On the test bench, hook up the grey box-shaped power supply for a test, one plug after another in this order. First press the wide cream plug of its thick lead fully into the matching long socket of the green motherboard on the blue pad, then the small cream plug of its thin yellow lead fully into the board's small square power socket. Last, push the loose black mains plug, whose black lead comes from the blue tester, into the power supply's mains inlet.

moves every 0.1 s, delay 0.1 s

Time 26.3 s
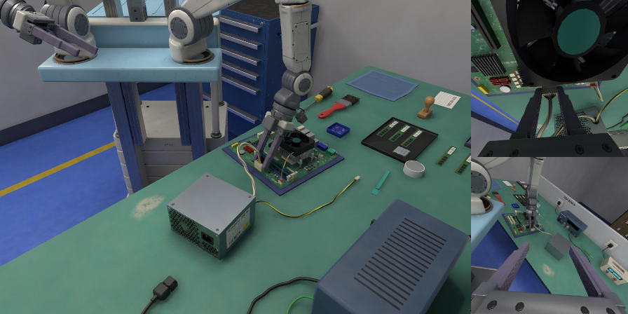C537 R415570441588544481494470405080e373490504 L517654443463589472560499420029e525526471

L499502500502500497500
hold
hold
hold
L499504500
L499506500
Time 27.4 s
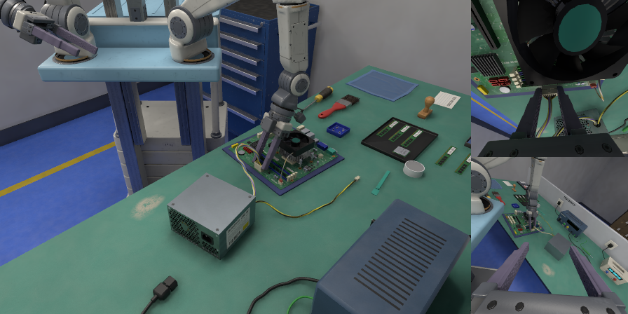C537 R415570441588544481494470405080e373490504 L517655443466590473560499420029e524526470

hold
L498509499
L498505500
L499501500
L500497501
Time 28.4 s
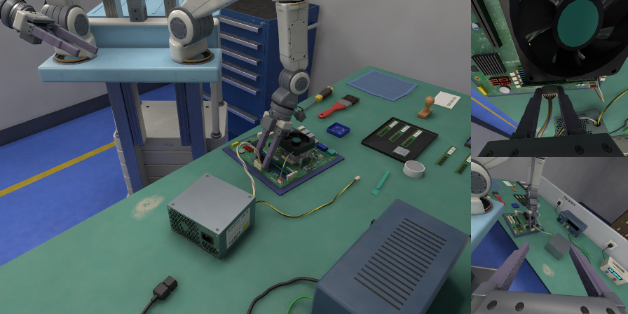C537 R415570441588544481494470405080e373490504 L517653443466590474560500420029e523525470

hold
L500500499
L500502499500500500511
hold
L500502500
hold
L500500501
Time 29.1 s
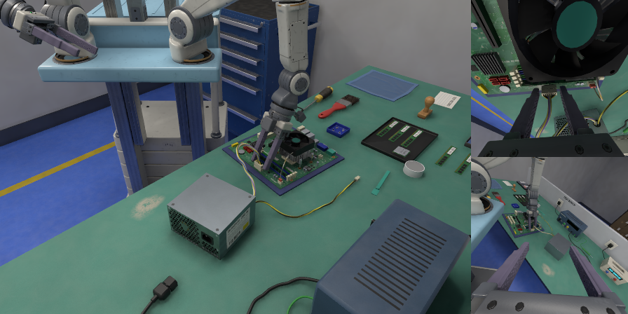C537 R415570441588544481494470405080e373490504 L517654443466590474560500420040e523525470

L501497501
L503492502
L506484504
L508476506501500499500
L509469508503500496500
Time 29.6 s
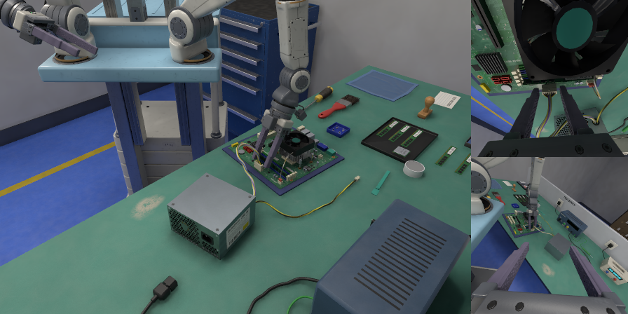C537 R415570441588544481494470405080e373490504 L518652444466590474560500420040e522524471

L510466510506499493497
L513466512509499489500
L517469514512499486500
L524474512514499483500
L530480508516499482496
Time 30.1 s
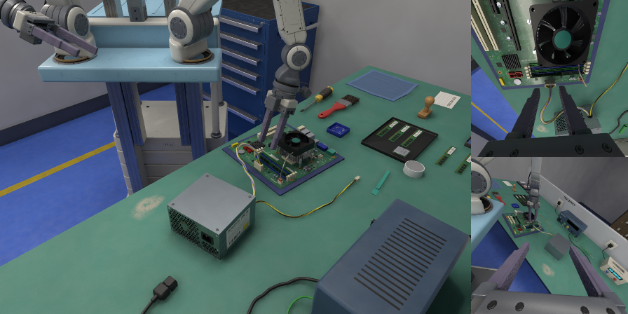C537 R415570441588544481494470405080e373490504 L523638448476596482561500421037e512511477

L536486502516498481500
L539491498516498481500
L541495494516498481500
L541498491516499481496
L541501489516499481500
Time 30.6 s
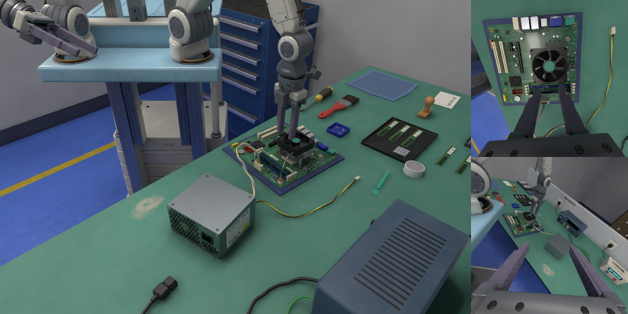C537 R415570441588544481494470405080e373490504 L536632449502600504563502422033e505508474

L541502487515499481500
L540503486515498480500
L540504485515498480496
L539505485515498480500
L539507484515499481500
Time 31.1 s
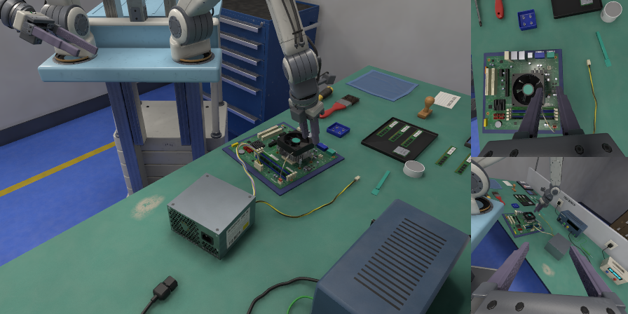C537 R415570441588544481494470405080e373490504 L553633444528592527565502424025e506517462

L538508484516499481500
L537510484516499481500
L536512484516499481500
L535514485515499481500
L534517485515499481500
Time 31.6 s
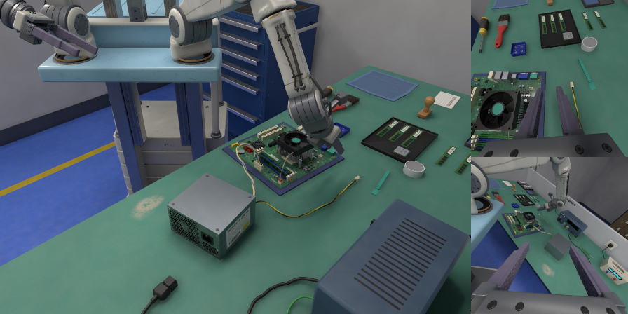C537 R415570441588544481494470405080e373490504 L569637438549573547567502426025e510536448

L532520486514499482500
L528524489511499485500
L523526491508500489500
L516523495
L510518497
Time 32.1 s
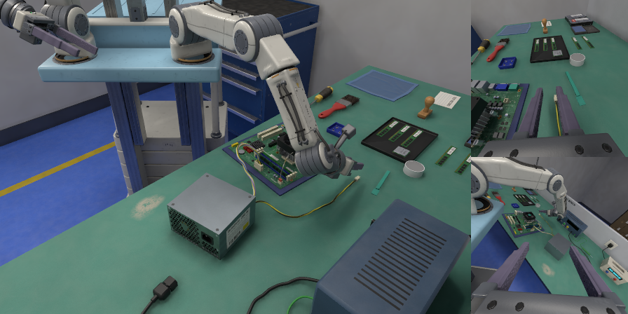C537 R415570441588544481494470405080e373490504 L582645432563550560569500428025e512564439

L505510499501500499500
hold
hold
hold
hold
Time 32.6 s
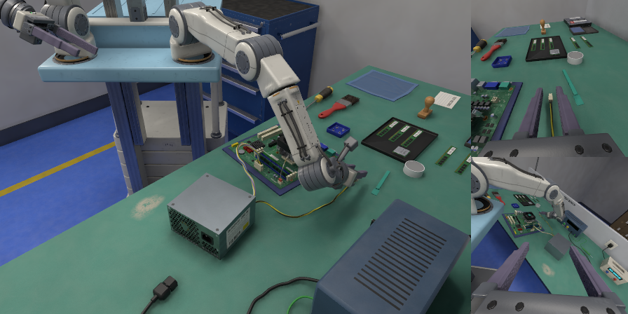C537 R415570441588544481494470405080e373490504 L585650432564547561569500428025e513573439

L500503500
L501506500
L502512501
L502515501
L501516501
L501514501499501500500
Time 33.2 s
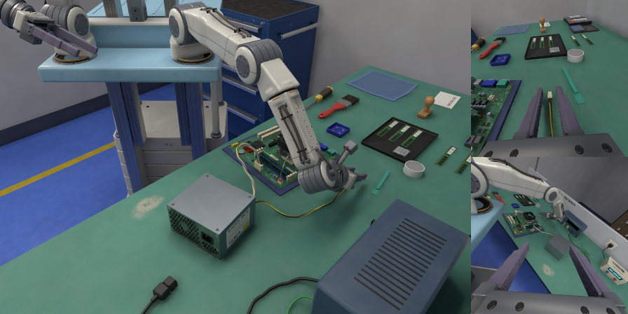C537 R415570441588544481494470405080e373490504 L585653432564547561569500428025e513576439

L501510500
L501507500
L500504500500500500500
hold
hold
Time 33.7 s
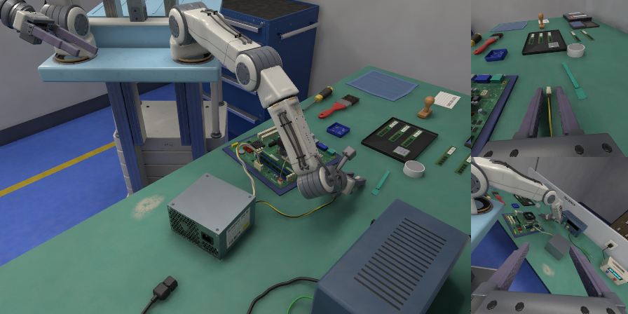C537 R415570441588544481494470405080e373490504 L586657432564547560568500427025e513580440

hold
L500501500500500500475
hold
L500501500
hold
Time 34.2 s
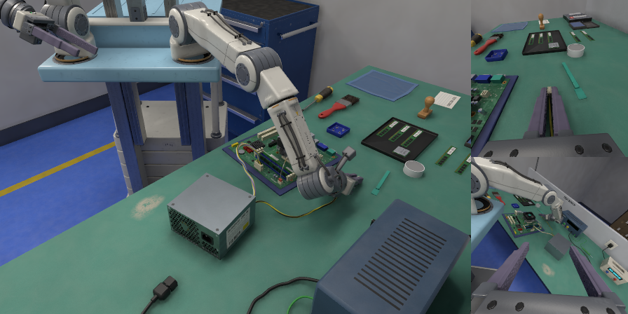C537 R415570441588544481494470405080e373490504 L585657432565547560568500427008e513580440

L500500501
L500495501
L500489501
L500483500
L500482500
L500487500
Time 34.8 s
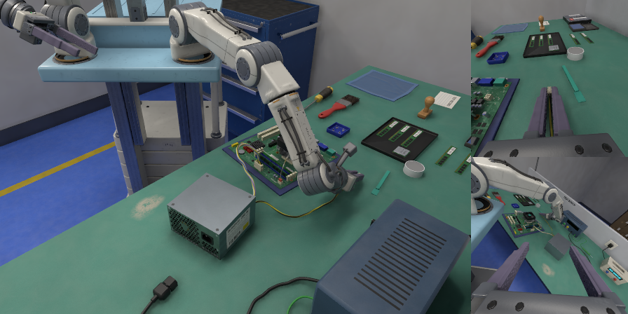C537 R415570441588544481494470405080e373490504 L585654432564547560568500427008e513577440

hold
hold
hold
L499498501499500502500
L497498502497499504500
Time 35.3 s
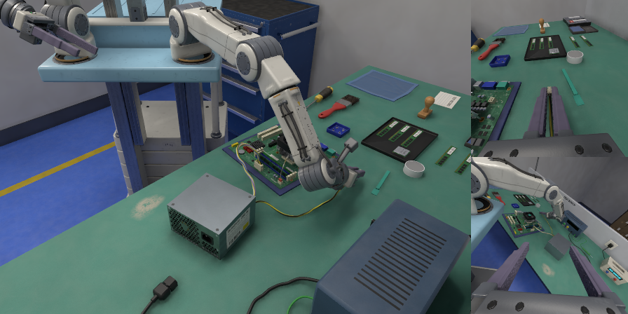C537 R415570441588544481494470405080e373490504 L586652432564547560569500427008e513573439

L495496505495499509500
L493495508492499513500
L491494511490498517500
L489495513489498519500
L488495514488498520500
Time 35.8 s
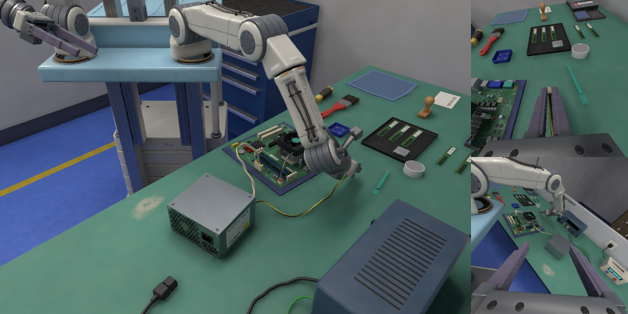C537 R415570441588544481494470405080e373490504 L583650435555562556569504428008e515562442

L488496514488498520500
L488495514488498520500
L488496513488498520500
L488497513488498520500
L488497514488498519500
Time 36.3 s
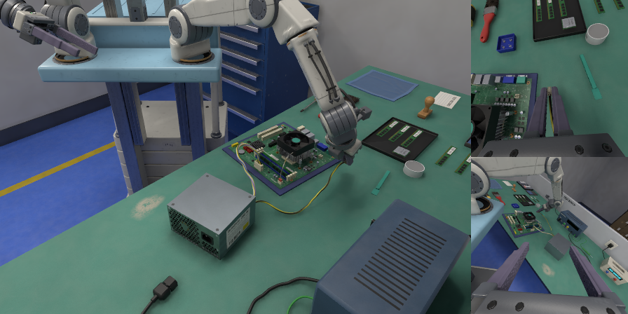C537 R415570441588544481494470405080e373490504 L578648441533583544569511429008e520546450

L488497514488498519500
L488497514488498519500
L488497513488498520500
L488498513489498520500
L488498514489498520500
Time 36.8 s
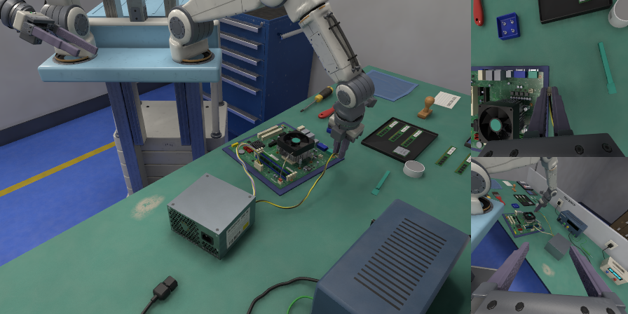C537 R415570441588544481494470405080e373490504 L573647446506595529567517428008e525538461

L488499514488498520500
L488500514488498520500
L488500513488498520500
L488502513489498518500
L488504513490498515500
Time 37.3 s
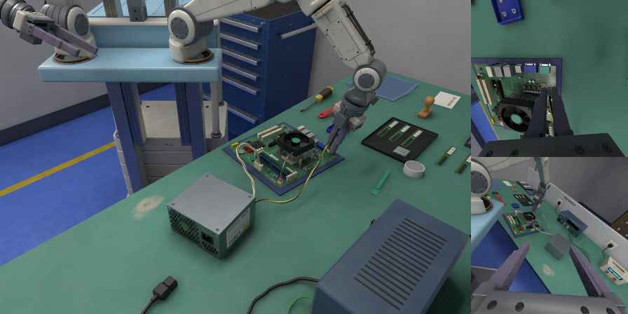C537 R415570441588544481494470405080e373490504 L568647452478597512563524426008e532538470

L490505511493499511500
L493505508
L496504504498500503500
hold
L499501501
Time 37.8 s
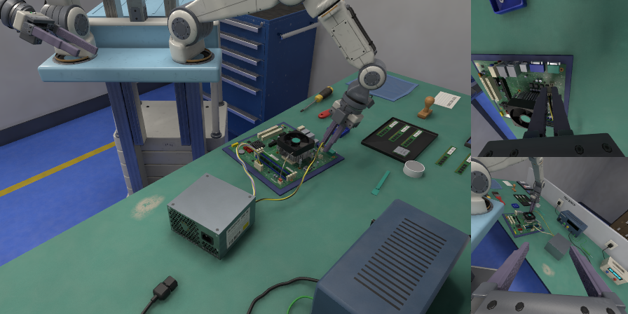C537 R415570441588544481494470405080e373490504 L565649455466594504561525425008e536540476

hold
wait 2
L500502500
L501504500501501500500
L501506500
L501506499
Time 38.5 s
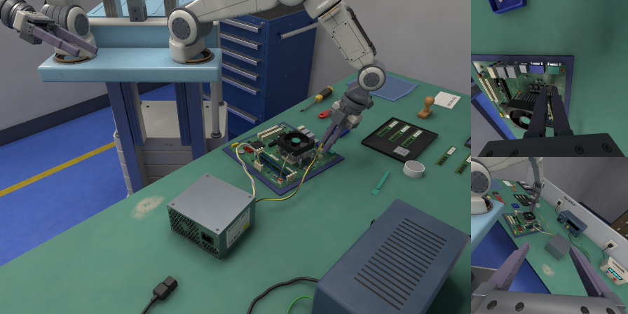C537 R415570441588544481494470405080e373490504 L564650456466594504561526425008e536541476

L500506499
L499505499
L498504499
L498502498
hold
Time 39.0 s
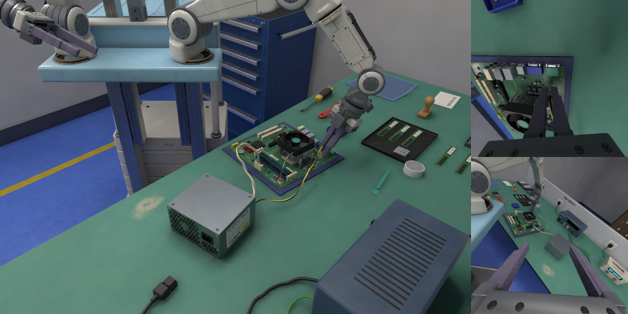C537 R415570441588544481494470405080e373490504 L564652455466594505561526425008e537543475

L500501498
L500501498499500500500
L500501498497500501500
L500501499492500501500
L500501500486500502500
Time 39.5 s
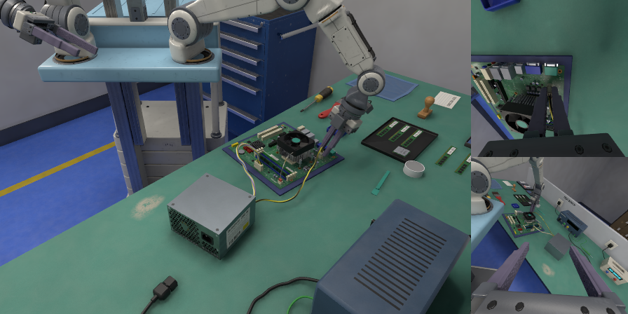C537 R415570441588544481494470405080e373490504 L564652455466594504560525424008e537543475

L500502501482500502500
L500502502480500502500
L500502502481500502500
L500501502482500502500
L500502502487500502500
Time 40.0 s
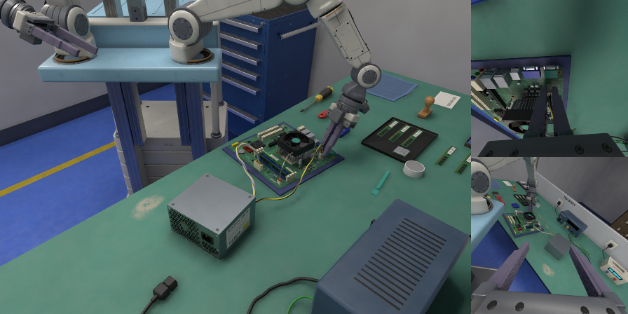C537 R415570441588544481494470405080e373490504 L564653455463591480560507420008e539542483

L500502502
L500502501
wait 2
L499504500
L498506500
L498509500
